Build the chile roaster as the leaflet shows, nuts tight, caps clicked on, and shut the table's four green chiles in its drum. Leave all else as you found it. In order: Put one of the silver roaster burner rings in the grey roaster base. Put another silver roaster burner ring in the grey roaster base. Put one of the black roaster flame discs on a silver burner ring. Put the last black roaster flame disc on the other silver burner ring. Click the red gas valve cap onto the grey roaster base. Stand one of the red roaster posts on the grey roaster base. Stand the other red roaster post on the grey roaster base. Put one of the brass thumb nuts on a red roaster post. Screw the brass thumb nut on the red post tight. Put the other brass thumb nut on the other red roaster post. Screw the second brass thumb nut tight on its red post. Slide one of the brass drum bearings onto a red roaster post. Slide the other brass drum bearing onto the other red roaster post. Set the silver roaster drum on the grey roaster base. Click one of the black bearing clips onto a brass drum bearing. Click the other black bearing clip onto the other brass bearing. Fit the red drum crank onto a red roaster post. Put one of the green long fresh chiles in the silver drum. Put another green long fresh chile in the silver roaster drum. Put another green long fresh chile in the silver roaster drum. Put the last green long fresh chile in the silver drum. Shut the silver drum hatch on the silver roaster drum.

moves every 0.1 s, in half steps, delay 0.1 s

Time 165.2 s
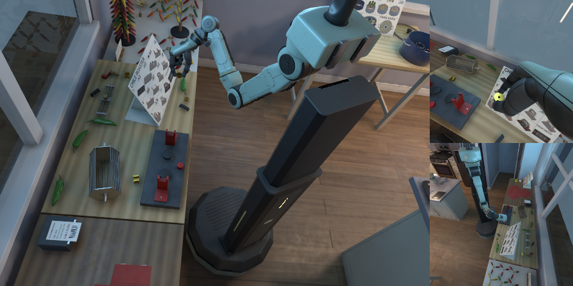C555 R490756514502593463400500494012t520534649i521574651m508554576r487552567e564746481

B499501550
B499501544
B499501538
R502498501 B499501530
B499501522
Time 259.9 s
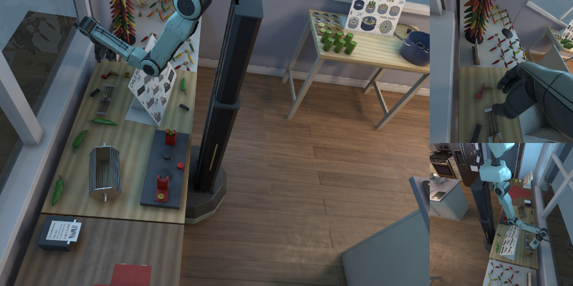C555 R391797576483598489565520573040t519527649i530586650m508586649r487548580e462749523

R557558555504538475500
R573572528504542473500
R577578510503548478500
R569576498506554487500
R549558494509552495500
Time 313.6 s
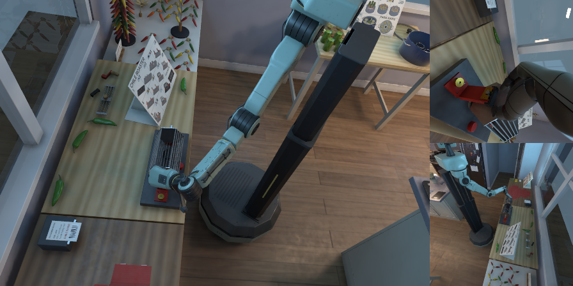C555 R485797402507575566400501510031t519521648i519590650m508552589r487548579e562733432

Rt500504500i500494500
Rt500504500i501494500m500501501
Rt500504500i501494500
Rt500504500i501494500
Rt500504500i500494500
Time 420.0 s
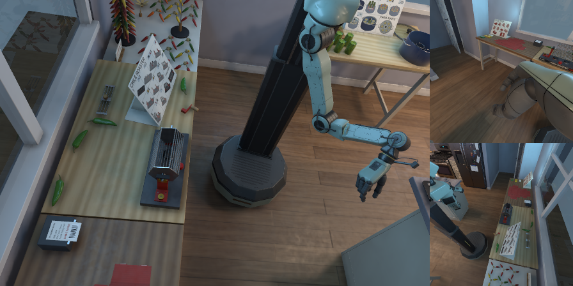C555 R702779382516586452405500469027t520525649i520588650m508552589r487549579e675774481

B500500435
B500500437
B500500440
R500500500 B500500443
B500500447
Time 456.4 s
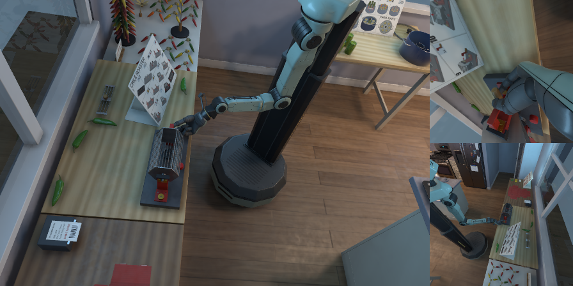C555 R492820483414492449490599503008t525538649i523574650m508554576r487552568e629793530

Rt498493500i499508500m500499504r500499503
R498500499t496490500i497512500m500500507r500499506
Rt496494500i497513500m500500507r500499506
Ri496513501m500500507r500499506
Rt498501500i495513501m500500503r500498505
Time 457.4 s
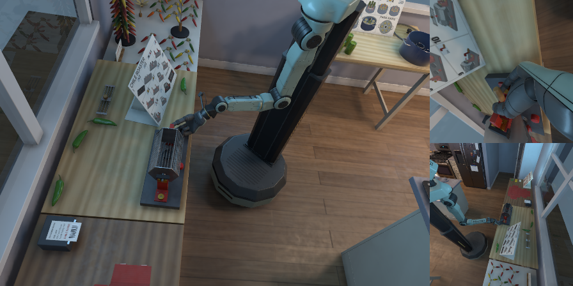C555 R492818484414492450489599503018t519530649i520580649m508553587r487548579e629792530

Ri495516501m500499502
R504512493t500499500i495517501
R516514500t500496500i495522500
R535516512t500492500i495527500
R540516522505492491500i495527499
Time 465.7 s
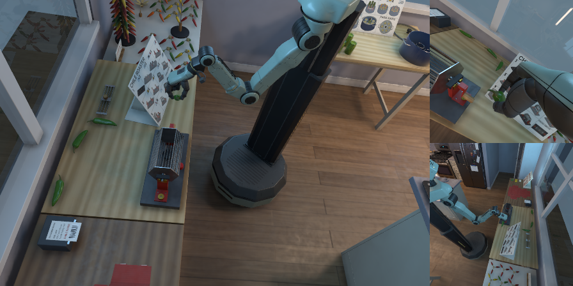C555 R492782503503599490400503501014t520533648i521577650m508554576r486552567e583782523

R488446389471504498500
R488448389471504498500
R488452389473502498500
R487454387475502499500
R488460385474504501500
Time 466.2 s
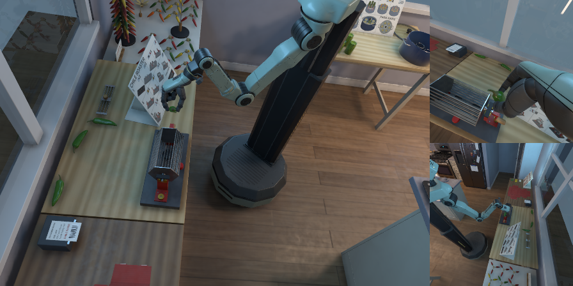C555 R488766469504593463400506503014t520533648i521577650m508554576r486552567e573776513

R490466386471504501500
R489482402469506500500
R492508429469506500500
R494530459477504500500
R498544485487502502500
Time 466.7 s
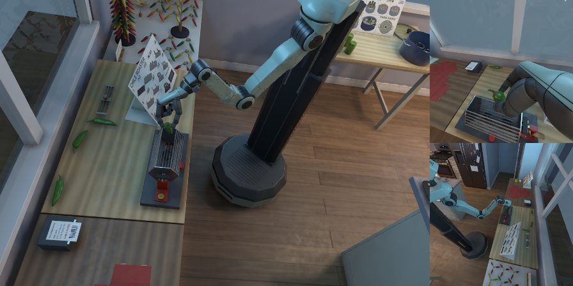C555 R486761442503580441400508506014t520533648i521577650m508554576r486552567e572773504

R501548498
R501550503t501517496i503483495
R499548502t501511498i502489497
R500550500t500509498i501491498
R500548500
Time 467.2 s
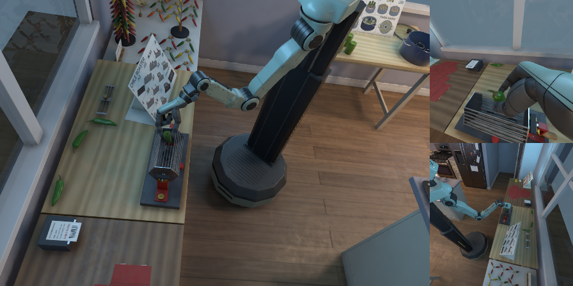C555 R485774441502578438400507506015t519532649i521577650m508554576r486552567e579778507

R502548501t501510498
R500544500
R500542500
R500530500
R502514501
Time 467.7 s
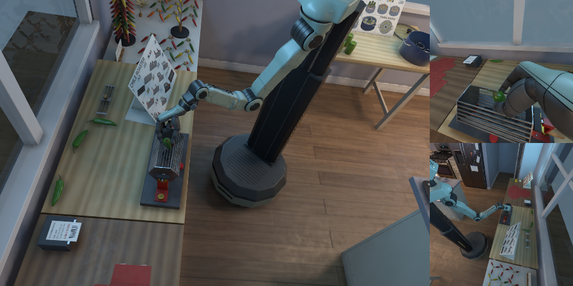C555 R485787441502578438400507506015t519532649i520578650m508554576r486552567e584781510

hold
hold
hold
Rt501505499i501495499
Rt499500500i500499500
Rt500499500i500501500
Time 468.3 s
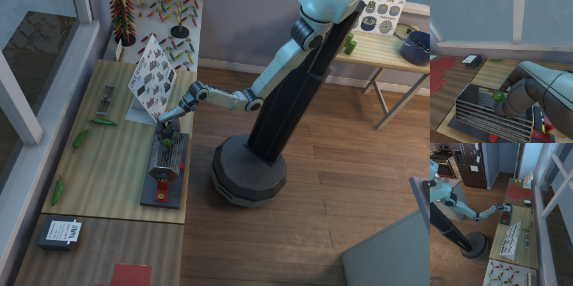C555 R486788441502578438400507506016t519532649i520578650m508554576r486552567e585782510

hold
Rt500499500i500501500
Ri500501500
Rt500495500i499505500m500500501r500500501
Rt500493499i499508499m500499506r500498505
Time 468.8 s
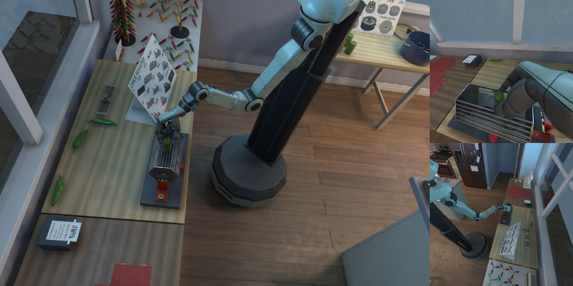C555 R486788441502578438400507506019t519529649i520580651m508554576r486552567e585782510

Ri499508500m500499507r500499506
Ri500507500m500500507r500499506
Rt500497501i500505500m499500507r501499506
Rt500500501i500501500m499499506r501498505
Ri500499500m500499504r500498504
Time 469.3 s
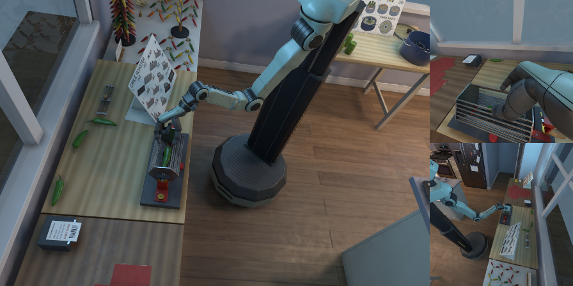C555 R486788441502578438400507506030t519523648i519590650m508553584r486551574e585782510

Rm500500502r500499502
hold
R500488500t501499500i500501500m500500501
R501468503503502499500
R494460522509510496500t500499500
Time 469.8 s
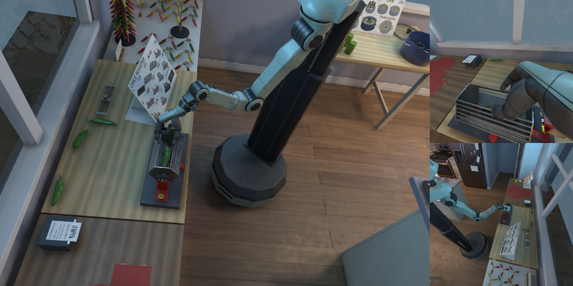C555 R486787441502578438400507506030t519523649i520590650m508552589r487548579e585782510

R480470556518522490500
R469484586524530484500
R464492605527534483500
R461496614526536481500
R461496614525538478500
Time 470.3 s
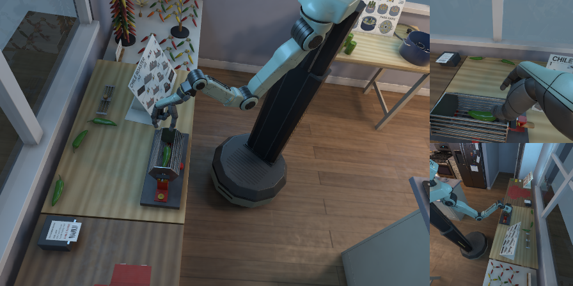C555 R480780459498587451405514529031t520522649i520591650m508552589r487548579e577777508

R463496611523536477500
R468498602521532477500
R474498585517528480500
R481498561511520486500
R490498536508512491500
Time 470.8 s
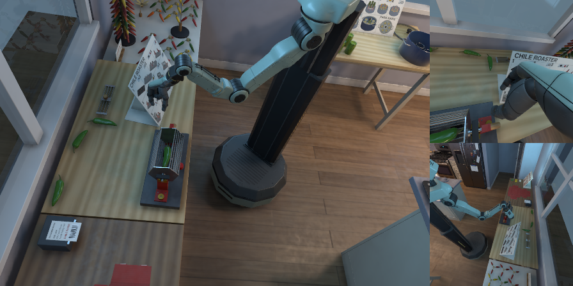C555 R471780487504595468423523560031t519522649i520591650m508552589r487548579e563768511

R496500514
hold
hold
hold
B502500499
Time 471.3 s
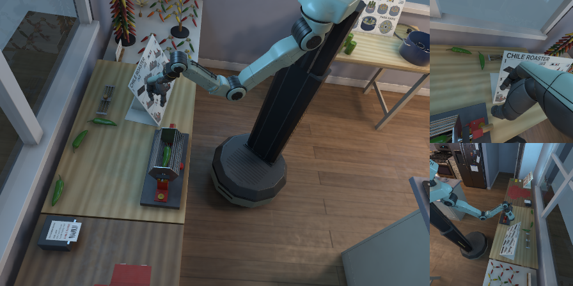C555 R470780492506595471427524564031t519522649i520591650m508552589r487548579e561766511

B507500498
B513500496
B521500495
B528500493
B534500491
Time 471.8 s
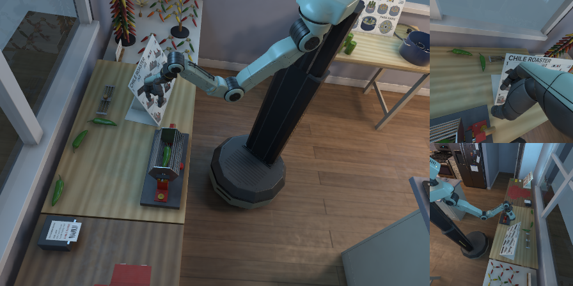C555 R466780490506595471428524565031t519522649i520591650m508552589r487548579e557766508

B540500489
B546499488
R498500499 B551499487
B555499487
B558499487
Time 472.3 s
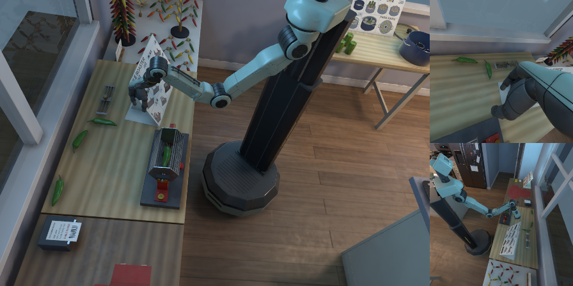C555 R448780481505595470431524568031t519522649i520591650m508552589r487548579e539766494

B560499486
B562499486
B563499485
B563499485
B562499485
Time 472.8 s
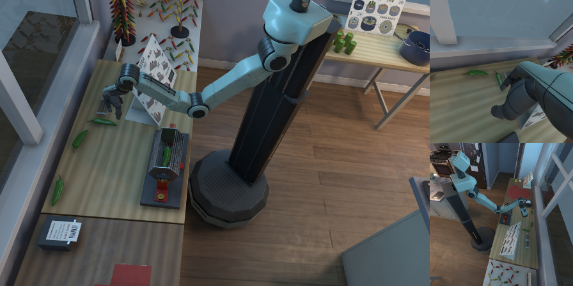C555 R422780467503595470435524572031t519522649i520591650m508552589r487548579e514766476

B560499485
B558499486
B554499488
B550499489
B545500490
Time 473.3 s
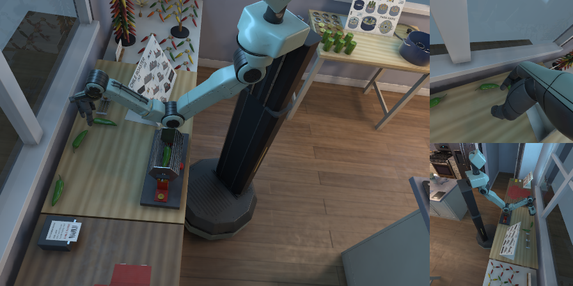C555 R395780456501595470439524575031t519522649i520591650m508552589r487548579e488766459

B540500491
B533500491
B527500492
B520500495
B513500496
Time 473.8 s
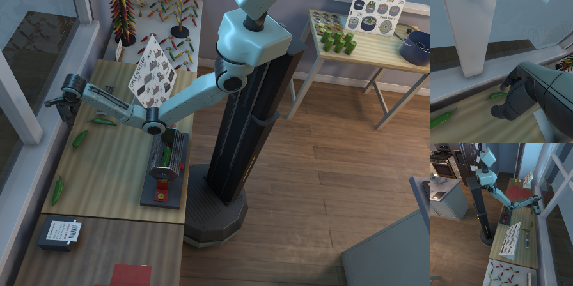C555 R378780449501595470441524577031t519522649i520591650m508552589r487548579e471766450

B506500498
hold
hold
hold
hold
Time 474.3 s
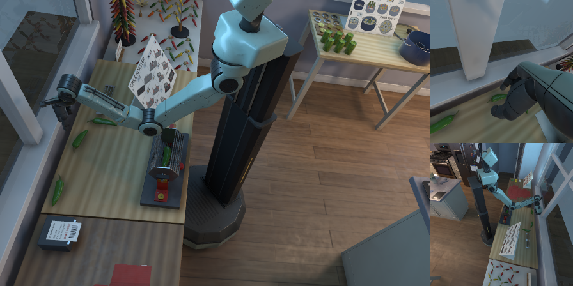C555 R375780448500595470442524578031t519522649i520591650m508552589r487548579e468766448

hold
R501514515503506497500
R505530534506512494500
R509550552510518491500
R513564566513524488500
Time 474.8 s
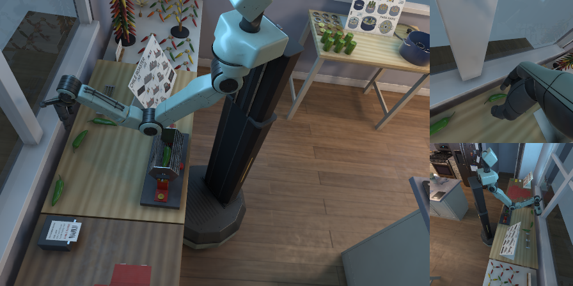C555 R376783452501596472446524581031t519522649i520591650m508552589r487548579e468766449

R517574576514528484500
R522578582516530485500
R529578585519530483500
R534574582521528484500
R540568584521526484500
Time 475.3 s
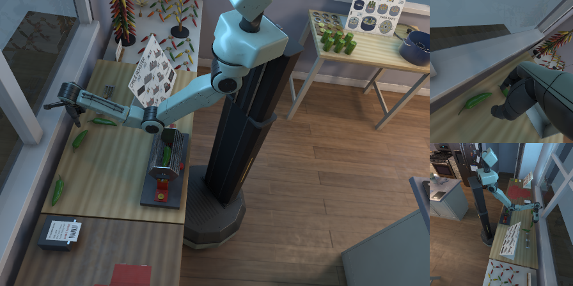C555 R382803473510598484472518594031t519522649i520591650m508552589r487548579e470768453

R544564584519524483500
R546558578518522485500
R542550566517518487500
R528542542512512490500
R512534519509508493500
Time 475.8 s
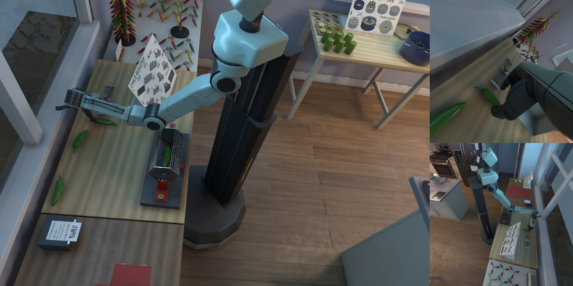C555 R394820495522597497495504600031t519522649i520591650m508552589r487548579e472769458

R504520506
R502506501503502499500
R500500500
hold
hold
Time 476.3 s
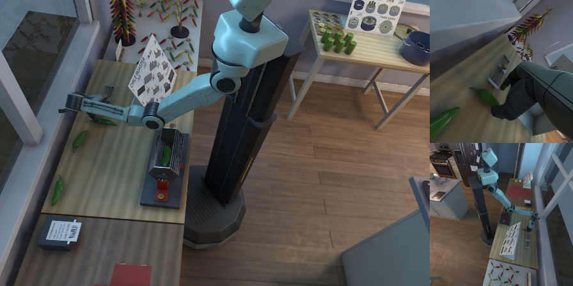C555 R396825498526597500500500600031t519522649i520591650m508552589r487548579e471768459

hold
hold
R500516500500502500500
R499532502500504500500
R499538502500504500500
R500534500
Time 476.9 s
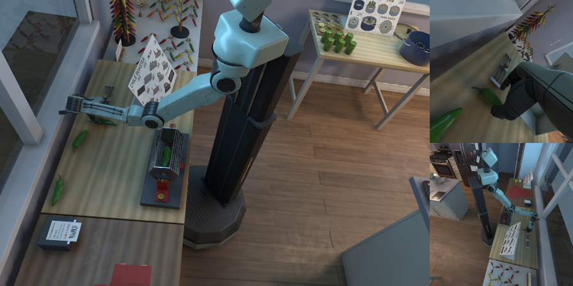C555 R396830498526597499502500600031t519522649i520591650m508552589r487548579e470767459

R500532500
R500526500
R501514498
R500504500
R500502500
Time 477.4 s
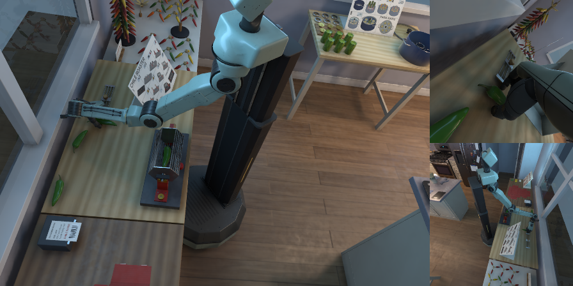C555 R396836498526597499502500600031t519522649i520591650m508552589r487548579e469766459

Ri500499500
Rt500503500i500497500
Rt500506500i500494500
hold
Rt500505500i500494500
Rt501505500i501494500
Rt501505500i501493500
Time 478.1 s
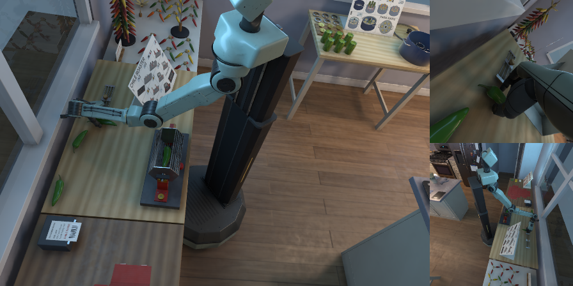C555 R396836498526597499502500600023t519527649i519586650m508552589r487548579e469766459

Rt500505500i501493500
R501502498500502500500t500505500i501493500
Rt500501499i500496499
Rt501508498i502490497m500500499r500500499
Rt501516496i502482495m500500496r500500497
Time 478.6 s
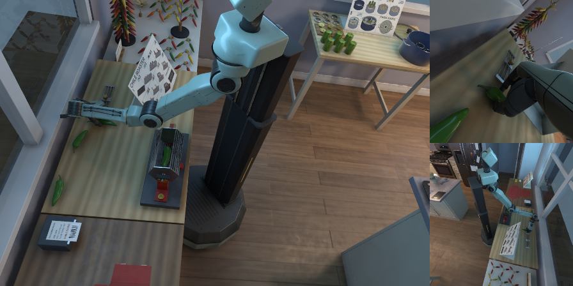C555 R396836498526597500503500600017t519531649i520581651m508552589r487548579e469766459

Rt502522494i503479494r500500496
R500498500m500500496
R500482500m500500496r500500497
R499460502500498500500t501514496i502487496m500500496r500500497
R496438501496494505500t501509498i501492498m500500496r500500497
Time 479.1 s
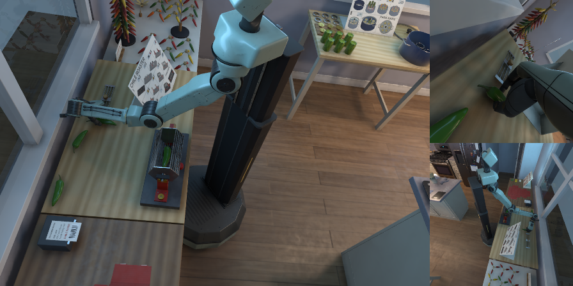C555 R395833498526597499503500600013t520533648i520579650m508552583r487548574e469766459

R487422500490490511500t501510498i501490498m500500496r500501497
R472408496486486516500t501512497i502488497m500500496r500501497
R457398491485482518500t501514496i502485496m500500497r500501497
R450396480483478519500t502517496i503483496m500501498r500501497
R449398469481478519500t502519495i503482495m500501498r500501498
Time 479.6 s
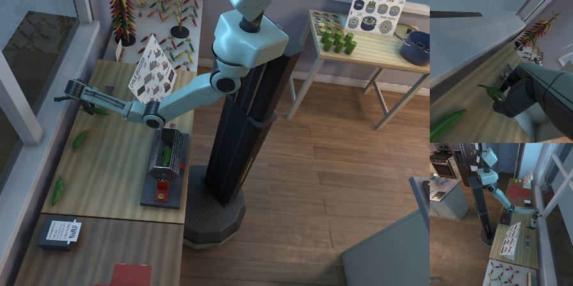C555 R389812497515599493491509599014t520533648i520579650m508552578r487550570e471768460

R457400453479476518500t502520494i503480494m500501499r500502499
R467408437477472517500
R473418422478472520500
R478428412481472519500
R482438400481472517500
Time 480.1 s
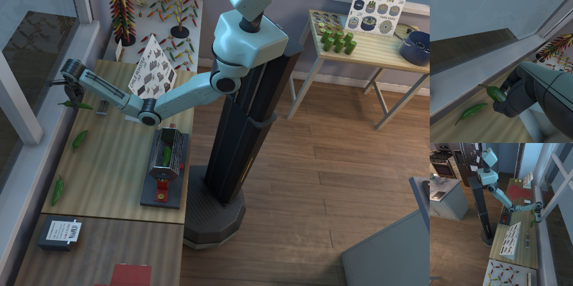C555 R377784479499597474462524589014t520534648i520579650m508554576r487552568e467765461

R485446395481474517500
R488454390483476517500
R494460387485476514500
R498464387486476510500
R502466386486476510500
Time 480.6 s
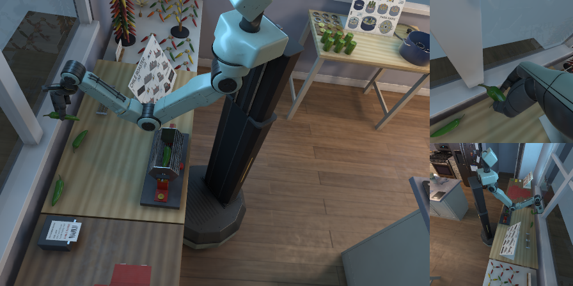C555 R373770449494591460438528573014t520534648i520579650m508554576r487552568e466764453

R508470384487476508500
R511474387487476506500
R511478398489480507500
R511484415489482507500
R509492439490486505500t502516496i503483495r500500499
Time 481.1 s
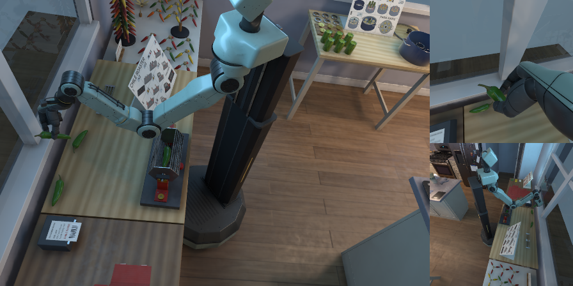C555 R376763419497586450422529555014t520534648i520579650m508554576r487552568e466764443

R505496463492492504500t502518495i503481494
R502498484t502516496i503483495
R501500496t501510497i502489497m500501499
Rt500508498i501491498
hold
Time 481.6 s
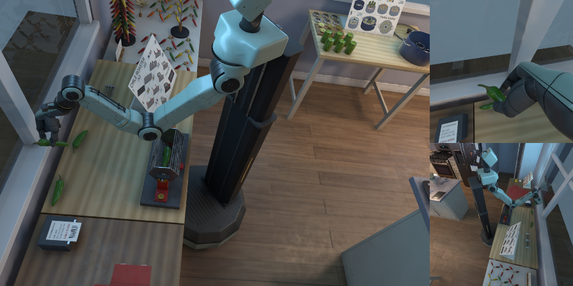C555 R377761412498584446419530550015t520533648i521579650m508554575r487552567e468765441

R500500500
Rt501510498 B495500501
B487500501
B478500502
B469500504
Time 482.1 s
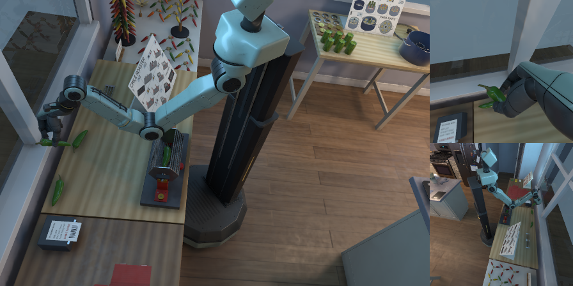C555 R379762413498584446419530550016t520533648i520579650m508555575r487552567e470765442

B461500505
B455500505
B449500506
B444500507
B442500507
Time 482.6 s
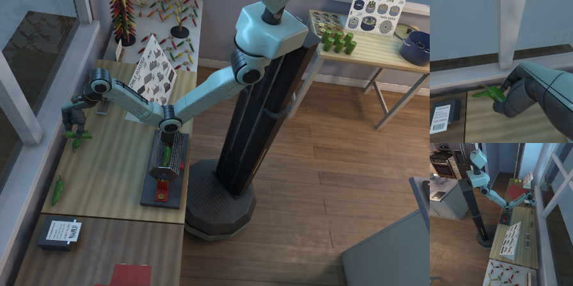C555 R400762425499584446418530548016t520533648i520579650m508555575r487552567e488765454

B440499507
B440499507
B441500505
B444500505
B448500507
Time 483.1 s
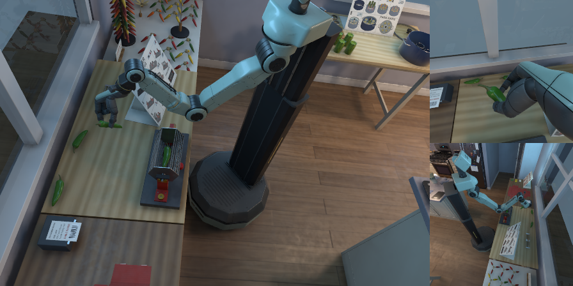C555 R427761441500584446417530546016t520533648i520579650m508555575r487552567e514765472

B454500506
B461500504
B469500504
B477500503
B486500502
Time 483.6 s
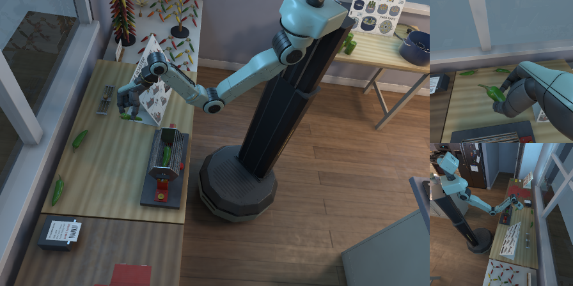C555 R445761452501584446416530545016t520533648i520579650m508555575r487552567e533765486

hold
hold
hold
hold
hold
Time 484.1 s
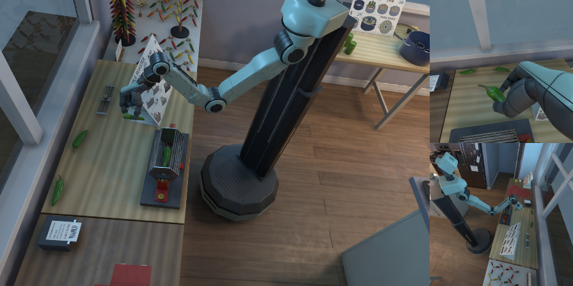C555 R447762453501584446416530544016t520533648i520579650m508555575r487552567e536765488

hold
hold
hold
R522498490498494504500
R551494478496486509500
